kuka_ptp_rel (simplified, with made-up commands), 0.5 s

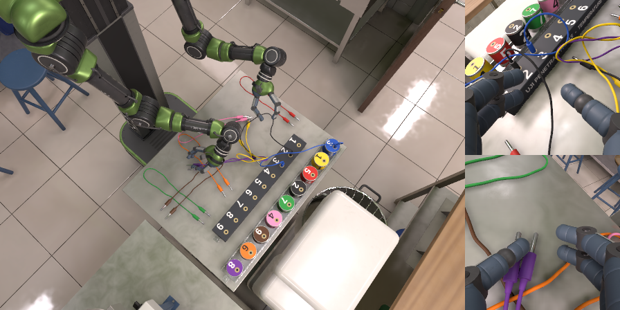R joints -29 20 70 -46 -109 -153, 446 -130 35, -60 -54 -59, -79 53 33, 26, tips 0 -22 145, 12 22 146, -12 22 146. L joints 18 6 105 54 -112 7, 577 194 143, 71 -53 -47, -71 -56 -43, 37, tips 0 27 145, 12 -26 146, -12 -26 146. Torso joints 623. Base. Camera 855 -362 1369, -21 26 -94, 76 65 1

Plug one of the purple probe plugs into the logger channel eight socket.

R: PTP_REL {A1 0.11, A2 0.29, A3 -3.37, A4 0.50, A5 1.91, A6 2.37}
R: GRIP(23.8)
R: SET_thumb({thumb_x 0.0, thumb_y 1.1, thumb_z 0.7})
R: SET_index({index_x 0.0, index_y -0.9, index_z 0.1})
R: SET_middle({middle_x 0.0, middle_y -1.0, middle_z 0.1})
L: PTP_REL {A1 -0.05, A2 0.09, A3 -0.14, A4 -0.03, A5 0.04, A6 0.01}
L: GRIP(37.1)
